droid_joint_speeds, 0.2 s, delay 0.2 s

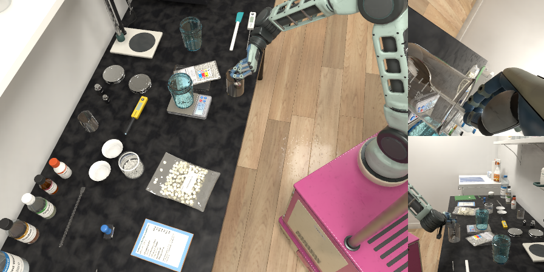R joints -7 26 10 108 66 78 143, 754 270 874, 24 91 -33, -97 21 -14, 0, tips 13 34 104, 20 43 105, 6 44 104, -9 36 47, -18 35 42. Camera 83 685 1815, 47 -18 -87, -50 -86 -9

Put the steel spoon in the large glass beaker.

[0.00, 0.02, 0.00, -0.01, 0.00, 0.00, -0.01, 1.00, 0.000, 0.000, 0.000, 0.000, 0.000, 0.000, 0.000, 0.000, 0.000, 0.000, 0.000, 0.000, 0.000, 0.000, 0.000]
